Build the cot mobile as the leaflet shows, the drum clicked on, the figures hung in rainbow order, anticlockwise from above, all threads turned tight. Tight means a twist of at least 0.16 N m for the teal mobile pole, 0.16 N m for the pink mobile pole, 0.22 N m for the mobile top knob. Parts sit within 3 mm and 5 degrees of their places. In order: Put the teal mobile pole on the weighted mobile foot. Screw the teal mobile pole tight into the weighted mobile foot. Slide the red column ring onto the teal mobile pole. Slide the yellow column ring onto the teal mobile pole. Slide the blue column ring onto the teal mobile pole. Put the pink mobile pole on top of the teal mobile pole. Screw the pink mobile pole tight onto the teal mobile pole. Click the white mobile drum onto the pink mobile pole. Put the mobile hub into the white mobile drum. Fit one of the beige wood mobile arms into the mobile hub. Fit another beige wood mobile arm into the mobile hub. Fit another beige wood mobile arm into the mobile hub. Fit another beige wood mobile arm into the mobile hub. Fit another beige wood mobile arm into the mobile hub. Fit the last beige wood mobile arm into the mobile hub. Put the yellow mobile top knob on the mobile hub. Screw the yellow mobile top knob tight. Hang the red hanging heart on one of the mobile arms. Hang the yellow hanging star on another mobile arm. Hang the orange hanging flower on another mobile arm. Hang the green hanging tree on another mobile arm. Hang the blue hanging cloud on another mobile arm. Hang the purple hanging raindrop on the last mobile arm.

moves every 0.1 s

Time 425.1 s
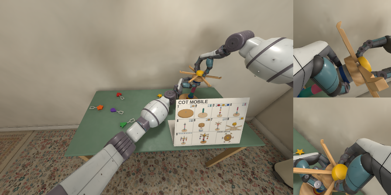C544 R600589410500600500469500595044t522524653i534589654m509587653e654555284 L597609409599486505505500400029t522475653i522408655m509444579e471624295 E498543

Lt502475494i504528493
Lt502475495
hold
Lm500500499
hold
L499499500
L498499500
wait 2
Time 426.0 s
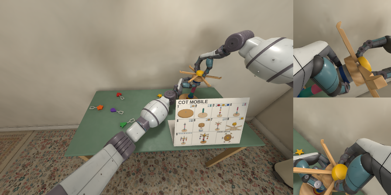C544 R600589410500600500470500595044t522524653i534589654m509587653e654555284 L597609409599486504504500400029t522475653i522409655m509444578e470624295 E498543

Rt504527494m499491498
L499499500
R499499500500506500500
R499499500499517500500
R499499500499520500500
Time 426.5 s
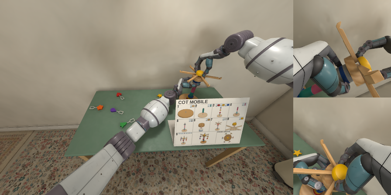C544 R600589410500600500479500598044t521524653i534588654m508587654e654555283 L597609409599486504504500400029t522475653i522409655m509444578e470624295 E498543

hold
hold
hold
R500499500500512500500
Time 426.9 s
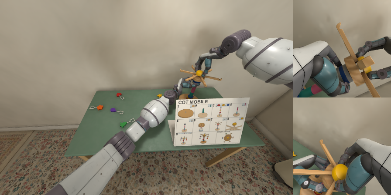C544 R599589410500600500488500599043t520524653i534588654m508587654e654555284 L597609409599486504504500400029t522475653i522409655m509444578e470623295 E498543

R500498499500522500500
R499498499500518499500
R499498500499508499500
Rt509526494i498486497m500490497
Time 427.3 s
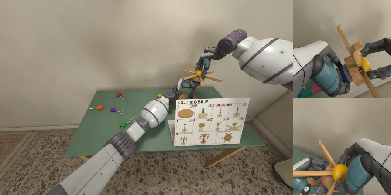C544 R599589409501600500508500600043t518524653i534588654m508588654e653555285 L597609409599486504504500400029t522476653i522409655m509444578e470623295 E498543

hold
R500498500
R500498500500507500500
R500498500500518500500
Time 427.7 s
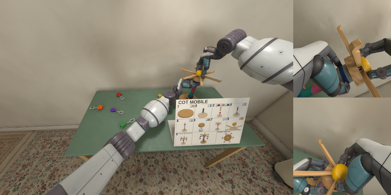C544 R600589409500600500514500599043t519524653i534588654m508587654e653556285 L596609409599486504504500400029t522476653i522409655m509444578e470623295 E498543

R499498500499520500500
R499498500499513500500
Rt511526495
hold
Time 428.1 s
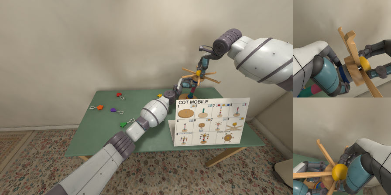C544 R599589409500600500528500596042t518525653i535588654m508587654e651556287 L596609409599486504504500400028t522475653i522409655m509444578e470623295 E498543

hold
R500498500500500500500t505513498i498492499m500496499
R500498500500499500500t499500500i500499500m500501500
R500498501500498500500t499499500i500501500
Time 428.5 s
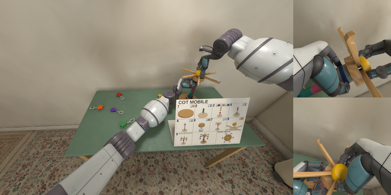C544 R599589409500600500526500597045t519523653i535589655m508588654e651556287 L596609409599486504504500400028t522475653i522409655m509444578e470623295 E498543

R499498501500498500500m500501500
R499499501500498500500t500500499i500501500m500501500
Ri500501500m500501500
R500500500500499500500t500497500i500505500m500505500
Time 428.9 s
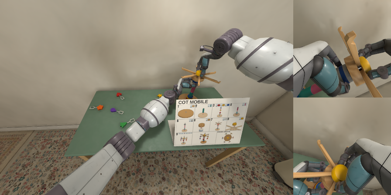C544 R599588410500600500524500597049t518520653i535590655m508589654e651556287 L596609409599486504504500400028t522475653i522409655m509444578e470624295 E498543

Rt502494500i499508500m500510500
Rt503494500i499507500
Rt503497500
Rt502501501m501502500
hold
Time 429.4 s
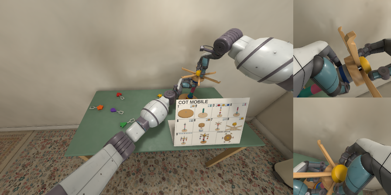C544 R599588410500600500523500597063t521515653i534598655m509599654e651556287 L596609409599486504504500400028t522475653i522409655m509444578e470624295 E498543

Rt500502500
R500500499t500502500
Rt501502500
hold
Rt501502500
hold
Rt500501500
R501500500
R501500500500499500500
R501501500500494500500
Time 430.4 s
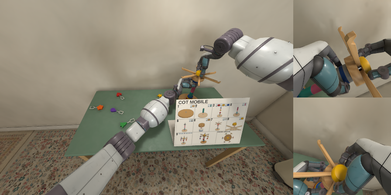C544 R599588410500600500523500597060t522518653i534598655m509599654e651556287 L596609409599486504504500400028t522475653i522409655m509444578e470624295 E498543

R500500500501487500500e505497494
R501500500501482500500t499504500i500496500m500497500
R500500500500479500500t499505500i500495500m500495500
R500500500500478501500t500505500i500495500m500495500
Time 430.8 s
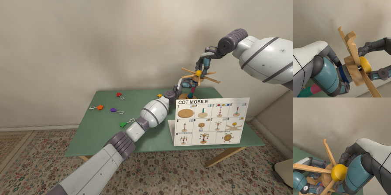C544 R599588410501600500501500600055t521520653i534595655m509596654e653555285 L596609409599486505505500400028t521475653i522409655m509444578e470624295 E498543

R500500500500479501500t500499500i500496500m500495500
R501500500500484501500t500502500i500499500m500501500
R501500500500491500500t500506499i500498499m500500499
Rt500510498i499497499m500498499
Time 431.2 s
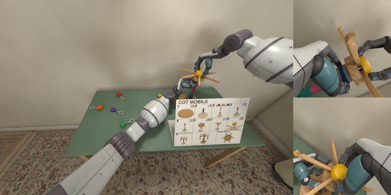C544 R599588410500600500478500598051t522521653i534592655m509593654e654556284 L596609409599486505505500400028t522475653i522409655m509444578e470624295 E498543

Rt500510498
Rt500510499i500495500m500496500
R500499500t500513498i500493499m500496499
R499499500500501501500t501522496i499489498m500493498 Lt502473494i505529492
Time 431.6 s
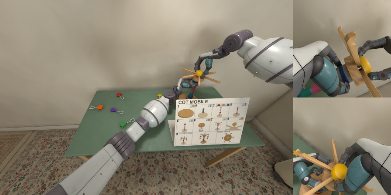C544 R600588410500600500478500597047t522524653i534592655m509590653e654556284 L596609409599486505505500400028t522475653i522409654m509444578e470624295 E498543

R498500500t502527494i499486497m499491497
R498499500500502500500
R498499500500502500500t502528494i499484497m500490498
R498499500500505500500
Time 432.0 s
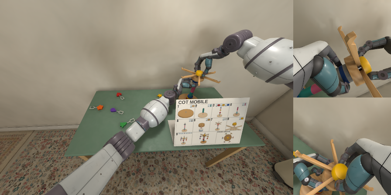C544 R599588410500600500480500598045t521525653i534591654m509588653e654556284 L596609409599486505505499400028t522475653i522409654m509444578e470624295 E498543

R498499499500507500500
hold
Rt505528493i498486497m499490497
hold
hold
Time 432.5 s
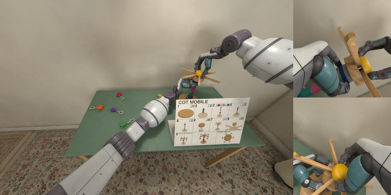C544 R599588409500600500486500599044t519525653i534590654m509589654e654556284 L596609409599486505505499400028t522475653i522409654m509444578e470624295 E498543

R500499500500512500500t507528493e500497500
R500499500500521500500
R499499500500518500500
R500499500t510528494
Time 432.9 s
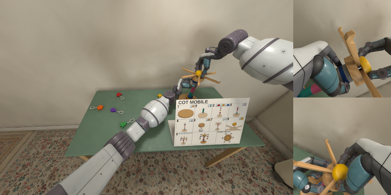C544 R599589410500600500504500600044t517525653i535589654m509589654e653556284 L596609409599486504504499400028t522475653i522409654m509444578e470624295 E498543

hold
hold
hold
R500499500500504500500t511528494i497486497m499489497
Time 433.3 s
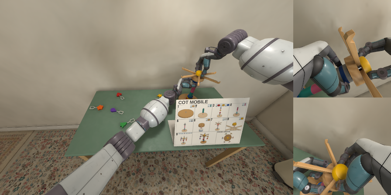C544 R599589409500600500505500600044t517525653i535589654m509589654e653556285 L596609409599486504504499400028t522475653i522409654m509444578e470623295 E498543

R500499499500507500500
hold
Rt512528493
hold
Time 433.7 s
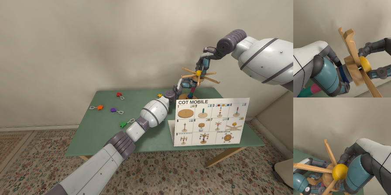C544 R599589409500600500510500600044t518525653i534589654m508589654e653556285 L596609409599486504504499400028t522475653i522409654m509444578e470623295 E498543

hold
hold
hold
hold
hold
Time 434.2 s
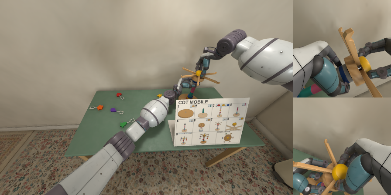C544 R599589409500600501510499600044t519526653i534590654m508589654e653556285 L596609409599486504504500400028t522475653i522409654m509444578e470623295 E498543

R500498499499500500500t506514498i498493499m500494499
R500498499499499500500t499500500i500499500m500499500
R500498501500498500500t500499500i500501500m500501500
R500499501500499500500
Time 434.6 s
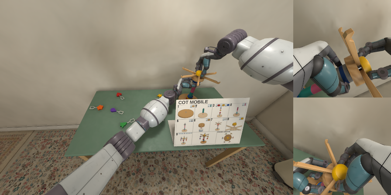C544 R599588409500600500507500600047t519523653i535591655m508590654e653556285 L596609409599486504504500400028t522475653i522409654m509444578e470623295 E498543

R500499501500499500500t501500500i500501500m500501500
R500499500499499500500i500501500m500501500
Rt500496500i500505500m500505500
R500499500500500500500t501493499i499508500m500508500
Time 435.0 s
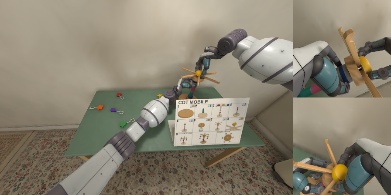C544 R599588410500600500506500600050t519522653i535592655m509591654e653556285 L596609409599486504504500400028t522475653i522409654m509444578e470624295 E498543

R500500500t502493499i499506500
Rt502497500
Rt501501500
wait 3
R499500500
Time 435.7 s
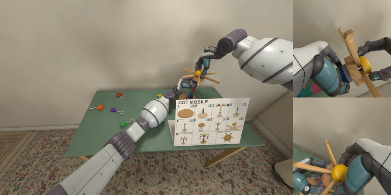C544 R599588410500600500506500600062t521517653i534598655m509599654e653556285 L596609409599486504504500400028t522475653i522409654m509444578e470624295 E498543

hold
R500500500
Rm501500501
hold
R500498499t500498501i500502500m501502501 Lt501486498i501515497
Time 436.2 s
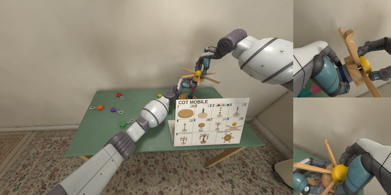C544 R599588410500600500506500600061t521517653i534598655m509599655e653556285 L596609409599486504504500400028t522475653i522409654m509444578e470624295 E498543

R500494499m500503500 Lt500501500i500501500
R500485496500499500500t500499500 L502499499i500499500
R499475491500497500500
R499471480500493500500e509486490 L501499499t501500500i501500500
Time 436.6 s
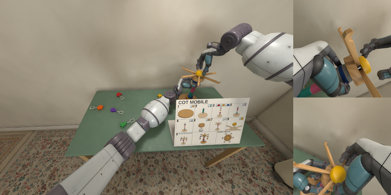C544 R599582408500600500503500600065t521515653i534600655m509601655e653554285 L597609409599486505505500400031t521477653i522407655m509444578e471624295 E498543

R499473468500490500500m500499500 Lt500501500i501500500
R500478458499487500500 Lt500505500i500496500m500500501
R500485451499485500500 Lt501509500i500491500m500501506
R501491448499484501500 L497500500t500511500i499487500m500501507
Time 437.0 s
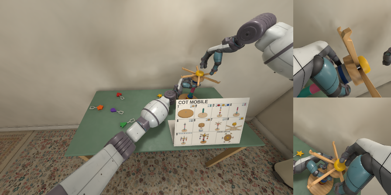C544 R598574393501600500488500599065t521516653i534600655m509601655e661550274 L597609409599486505505500400038t521482653i522402655m509444580e471624295 E498543

R502496446499484501500 L492502500t500507500i499492500m500500507
R502497447499484501500 L482503500t500503500i500498500m500500507
R501497450499484501500e518487456 L473504499m500500507
R501497458499487501500 L465504498500501500500i500501500m500501505
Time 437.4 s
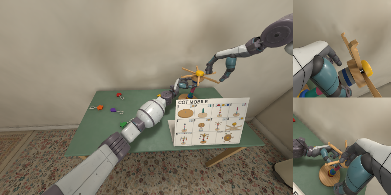C544 R599572370500600500464500593064t521516653i534600655m509601655e669546256 L589610409599486505505500400048t521489653i522395655m509445591e464625295 E498543

R500498470499490501500 L461504497500502500500
R500499483499494500500 L456500496500506502500m500500501e447493508
L453495493500512504500e435481517
R500500499 L448488492501516507500
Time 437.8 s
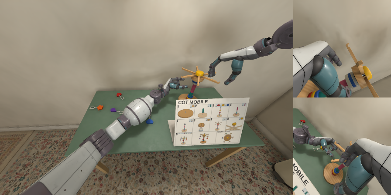C544 R599571364501600500457500590064t521516653i534600655m509601655e671543248 L571609406599490495495500400048t521489653i521395655m509445593e443623298 E498543

L446487487501519509500
L445482486502520511500
L445482484503519512500e441459514
L446481484504516513500e444457510
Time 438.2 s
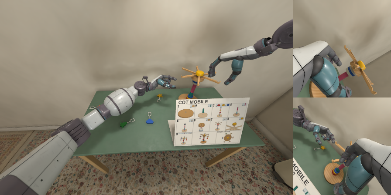C544 R599571364500600500457500590064t521516653i534600655m509601655e671544249 L549604399596505471471500404048t521489653i521396655m509445593e417609304 E498543

L445482484505514514500e447458506
L445481483506512515500e449458502
L446481483507511515500e451458499
L446480482507509516500
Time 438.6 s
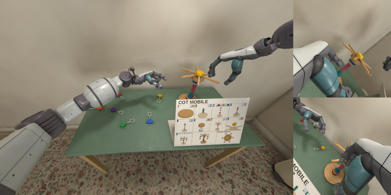C544 R599571364500600500457500590064t521516653i534600655m509601655e672544248 L527597391587526459457500410048t521489653i521396655m509445593e396592305 E498543

L446481481508507517500
L446480481509506517500
L447480480509504518500e456455485
L447480480510503519500e457452482
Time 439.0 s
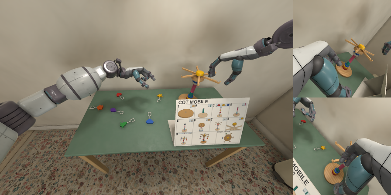C544 R599571364500600500457500590064t521516653i534600655m509601655e672544248 L508592384577547458452500412048t521489653i521396655m509445593e377575299 E498543

L447480480511501519500e458454477
L448481479511501519500e462456475
L448481479510499520500
L448481478510498520500
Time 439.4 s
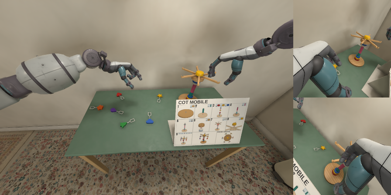C544 R599572364500600500457500590064t521516653i534600655m509601655e672544248 L483585375559574468453500412048t521489653i521395655m509445593e361558289 E498543

L448481478510498521500
L449482478510497521500e474467469
R500500500 L449481479510496522500e476468468
L449483479510496522500e478473467
